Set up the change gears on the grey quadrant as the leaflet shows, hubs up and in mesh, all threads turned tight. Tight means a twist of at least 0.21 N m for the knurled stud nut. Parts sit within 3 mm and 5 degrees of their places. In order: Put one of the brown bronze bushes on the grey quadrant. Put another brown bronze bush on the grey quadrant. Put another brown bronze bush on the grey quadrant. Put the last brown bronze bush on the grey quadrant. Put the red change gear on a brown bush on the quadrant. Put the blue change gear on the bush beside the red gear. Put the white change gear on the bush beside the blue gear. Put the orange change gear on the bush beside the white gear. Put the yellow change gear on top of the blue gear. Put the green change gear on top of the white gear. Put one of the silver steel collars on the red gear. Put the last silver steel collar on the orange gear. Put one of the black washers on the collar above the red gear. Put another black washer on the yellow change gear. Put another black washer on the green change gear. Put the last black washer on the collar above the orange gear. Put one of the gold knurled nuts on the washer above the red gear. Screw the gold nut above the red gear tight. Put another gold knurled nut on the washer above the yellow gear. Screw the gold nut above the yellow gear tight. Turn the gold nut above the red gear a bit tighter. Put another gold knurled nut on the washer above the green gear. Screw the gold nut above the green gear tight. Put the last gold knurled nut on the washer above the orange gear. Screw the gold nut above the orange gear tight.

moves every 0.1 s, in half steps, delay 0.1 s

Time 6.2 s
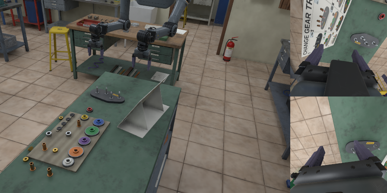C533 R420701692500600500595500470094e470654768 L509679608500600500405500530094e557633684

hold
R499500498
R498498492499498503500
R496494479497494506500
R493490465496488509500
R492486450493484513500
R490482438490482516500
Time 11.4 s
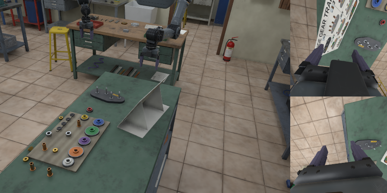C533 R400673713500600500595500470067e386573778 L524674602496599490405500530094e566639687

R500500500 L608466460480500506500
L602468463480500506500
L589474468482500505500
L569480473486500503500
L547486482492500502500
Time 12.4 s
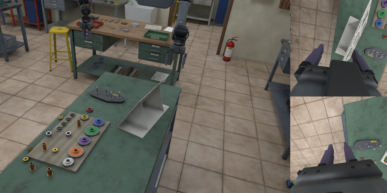C533 R400673714500600500595500470034e386573778 L560664589490594468405500530094e576644691

hold
B501496504
B502490512
B504483520
B506476528
B508470536
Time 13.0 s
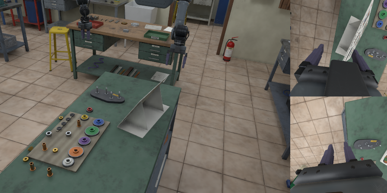C533 R398673710500600500596500473034e381573774 L561663591491594467404500527094e575643693

B510464543
B512458550
B514452557
B515448562
B516444567
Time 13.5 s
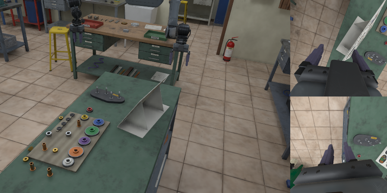C533 R386673686500600500600500490034e359573747 L568664598497594466400500509094e563644701

B518441571
B519438575
B520435577
B521434579
B521433580
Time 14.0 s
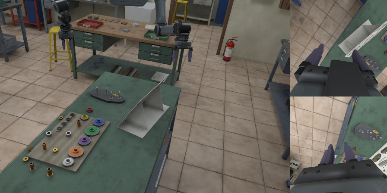C533 R377673647500600500598500518034e334573697 L576663613506594467402500481094e543644710

B521433581
B520434580
B520435578
B519438575
B518440572
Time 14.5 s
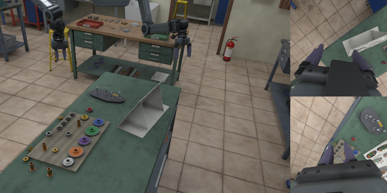C533 R380673602500600500588500547034e323573637 L580664630516594470412500452094e519644713

B517443569
B516447564
B515452558
B517459552
B518466546
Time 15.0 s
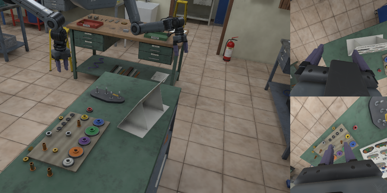C533 R393673567500600500573500568034e330573586 L579664645523594475427500431094e499644710

B516472538
B511477531
L499500502500500500500 B507482523
L500500500 B504488515
B502494506
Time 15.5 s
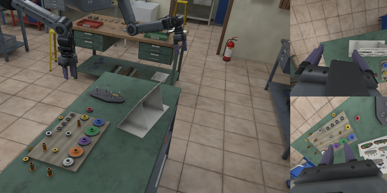C533 R407673549500600500563500578034e342573559 L581663652527594479438500422094e492644705

hold
hold
hold
hold
hold
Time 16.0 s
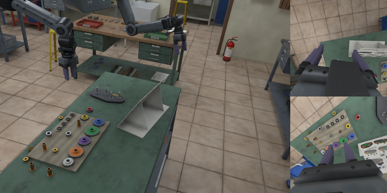C533 R408673547500600500562500578034e342573556 L581663652527594479438500421094e491643704

R500504500 L500504500
R500512500e500512500 L500512500e500512500
R500520500e500524500 L500522500e500524500
R500528500e499532501 L500530500e500532500
R500538500e500536500 L500536500e500536500
R500546500e501540499 L500544500e499540501
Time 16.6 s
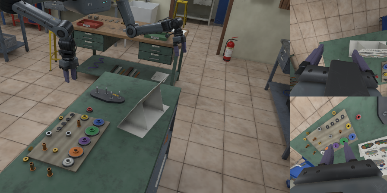C533 R408677547500600500562500578034e342577556 L581668652527594479438500421094e491648704

R500550500e504542498 L500550500e499542501
R500548500e501542499 L500548500e499542501
R500542500e500542500 L500542500e500542500
R500538500e499542501 L500538500e500542500
R500538500e499542501 L500540500e500542500
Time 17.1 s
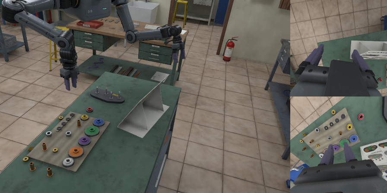C533 R408690547500600500562500578034e343589556 L581681652527594479438500421094e491659705

R499542501e500542500 L500542500e500542500
R500544500e500542500 L500542500e500542500
R501544501e501542499 L500542500e500542500
R500540500e500540500 L500540500e500540500
R500540500e500540500 L500542500e500540500
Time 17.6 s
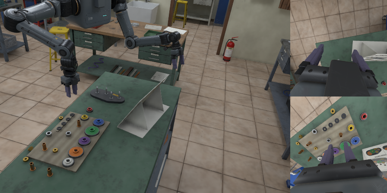C533 R408702547500600500562500578034e343600556 L581693652527594479438500421094e491671705

R500538500e500540500 L500540500e500540500
R500540500e500540500 L500540500e500540500
R500538500e500540500 L500536500e500540500
R500538500e500540500 L500538500e500540500
R500540500e500540500 L500540500e500540500
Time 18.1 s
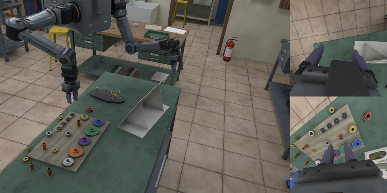C533 R408713547500600500562500578034e343611556 L581704652527594479438500421094e491682705

R500540500e500540500 L500540500e500540500
R500540500e500540500 L500540500e500540500
R500540500e500540500 L500540500e500540500
R500540500e500540500 L500540500e500540500
R500540500e500540500 L500540500e500540500
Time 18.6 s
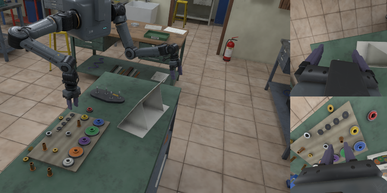C533 R408724547500600500562500578034e343623556 L581715652527594479438500421094e491694705

R500538500e500540500 L500540500e500540500
R500532500e499538501 L500534500e501538499
R500526500e496536502 L500524500e503536497
R500516500e497524500 L500514500e503524497
hold
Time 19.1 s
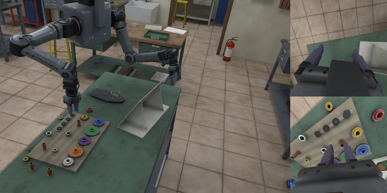C533 R408734547500600500562500578034e342633556 L581725652527594479438500421094e491704704

hold
hold
hold
R500502500
R501502499500498500500 L500502500
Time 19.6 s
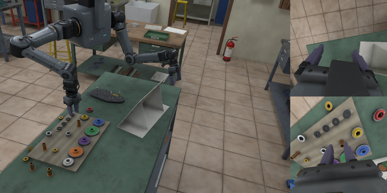C533 R408734547500600500562500578034e342634556 L581725652527594479438500421094e491705704

R501502499500486500500
R503502500500470500500
R503502500500454500500
R504500498500440500500
R506500497500430500500
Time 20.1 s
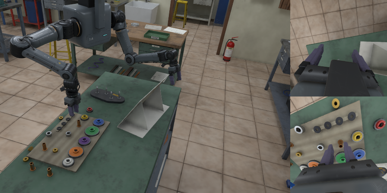C533 R409735547500600500538500593034e343635556 L581725652527594479438500421094e491705704

R507502498500426500500
R506502500500426500500
R504502498500426500500
R504502498500426500500
R506502500500426500500
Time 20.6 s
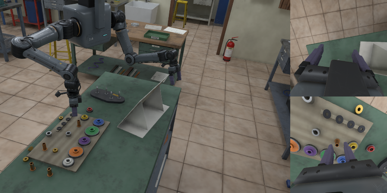C533 R410735546500600500469500595034e344635555 L581725652527594479438500421094e491705704

R507502498500426500500
R507502498500426500500
R504502498500426500500
R504502498500426500500e507496495
R504502498499424499500
